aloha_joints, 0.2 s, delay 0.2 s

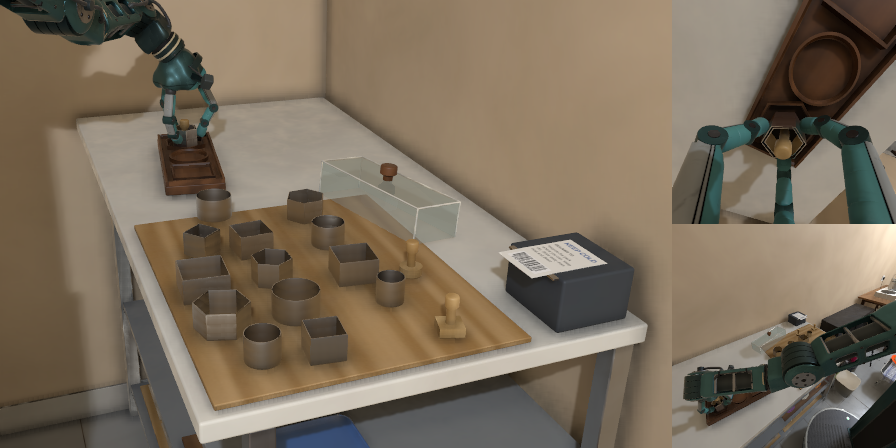R joints -11 55 30 -40 -67 -104, 684 54 49, 7 0 -100, -60 80 -4, 42, tips 0 -29 152, 26 15 152, -25 14 152. Torso joints 667. Camera -629 -808 541, 85 35 -40, 39 -92 2
[-0.200, 0.956, 0.529, -0.698, -1.173, -1.815, 0.28, 0.000, -0.029, 0.152, 0.026, 0.015, 0.152, -0.025, 0.014, 0.152, 0.667]

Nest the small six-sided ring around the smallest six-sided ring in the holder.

[-0.185, 0.904, 0.763, -0.659, -1.318, -1.934, 0.38, 0.000, -0.038, 0.152, 0.033, 0.019, 0.152, -0.033, 0.019, 0.153, 0.667]
